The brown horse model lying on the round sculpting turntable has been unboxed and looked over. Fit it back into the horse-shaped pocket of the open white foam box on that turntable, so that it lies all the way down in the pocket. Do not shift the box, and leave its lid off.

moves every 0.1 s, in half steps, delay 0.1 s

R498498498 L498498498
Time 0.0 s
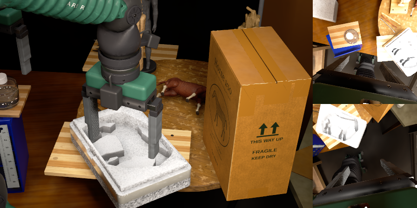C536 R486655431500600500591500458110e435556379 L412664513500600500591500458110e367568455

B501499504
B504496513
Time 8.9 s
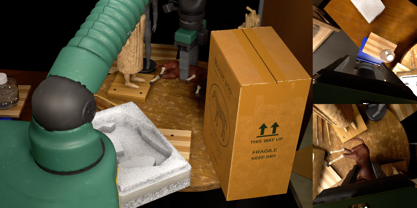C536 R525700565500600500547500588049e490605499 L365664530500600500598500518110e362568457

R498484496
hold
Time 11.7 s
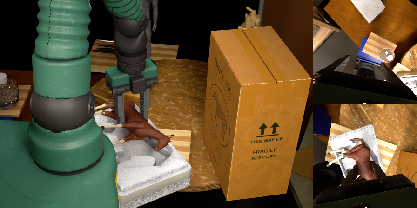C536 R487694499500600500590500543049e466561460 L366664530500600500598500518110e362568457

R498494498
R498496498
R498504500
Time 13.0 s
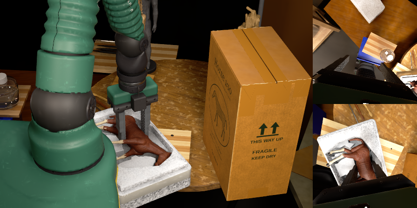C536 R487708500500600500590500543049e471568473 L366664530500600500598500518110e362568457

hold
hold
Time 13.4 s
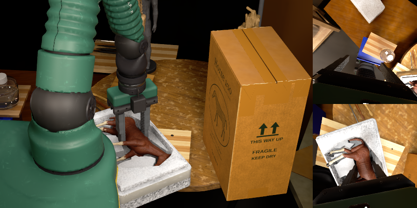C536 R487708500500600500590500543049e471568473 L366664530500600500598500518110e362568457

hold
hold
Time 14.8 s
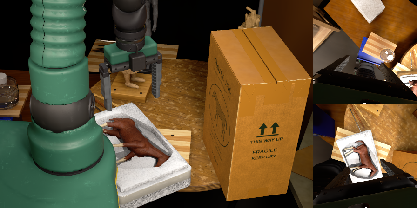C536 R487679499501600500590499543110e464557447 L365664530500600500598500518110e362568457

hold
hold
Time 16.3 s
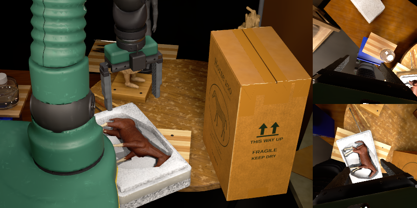C536 R487680500501600500590499543110e464557447 L365664530500600500598500518110e362568457

hold
hold
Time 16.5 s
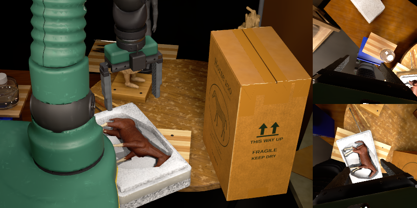C536 R487680500501600500590499543110e464557447 L365664530500600500598500518110e362568457

done
